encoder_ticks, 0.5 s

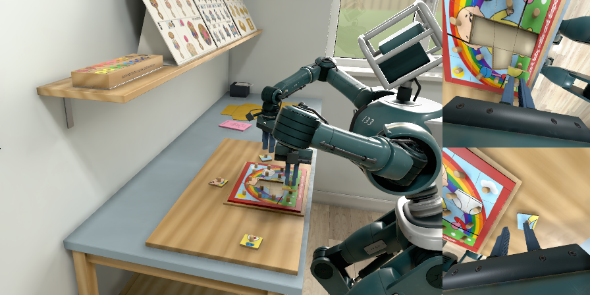R joints 118 45 -120 109 -73 75 11, 432 -201 855, -1 1 -100, 71 -70 -2, 30. L joints 114 30 -105 126 -75 76 3, 320 77 865, 1 1 -100, -100 -3 -1, 10. Torso joints 257. Base. Camera 262 1169 1409, 24 -90 -38, -97 -26 2
3394,2564,685,3290,1216,2905,2172,30,3347,2392,850,3483,1198,2918,2081,10,257,0,0,2048

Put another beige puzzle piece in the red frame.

3386,2591,675,3266,1202,2911,2126,30,3306,2227,856,3383,1179,2881,2168,0,256,0,0,2048
